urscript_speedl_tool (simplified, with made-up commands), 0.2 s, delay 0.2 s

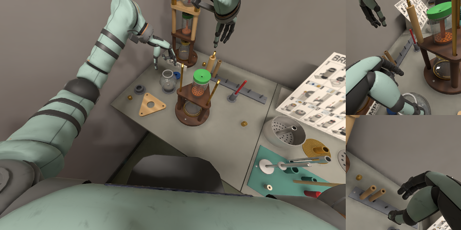R 179 279 446, 0 100 0, 74 0 67, 33, tips 13 16 105, 20 62 105, 5 62 105. L -33 349 403, 10 94 -33, -96 0 -29, 48, tips 13 2 105, 13 -80 106, 5 -37 62. Base. Head 4 55. Camera 1321, -1 90 43, 100 1 0

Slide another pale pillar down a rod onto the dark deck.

right: speedl(in_tool([0.016, 0.153, 0.158, 0.00, 0.00, 0.00]), a=5)
right: rq_move(150)
right: set_thumb([0.000, 0.000, 0.000])
right: set_index([0.000, 0.000, 0.000])
right: set_middle([0.000, 0.000, 0.000])
left: speedl(in_tool([0.000, 0.000, 0.000, 0.00, 0.00, 0.00]), a=5)
left: rq_move(103)
left: set_thumb([0.000, 0.000, 0.000])
left: set_index([0.000, 0.000, 0.000])
left: set_middle([0.000, 0.000, 0.000])
set_base([0.000, 0.000, 0.00])
set_head([0.00, 0.00])
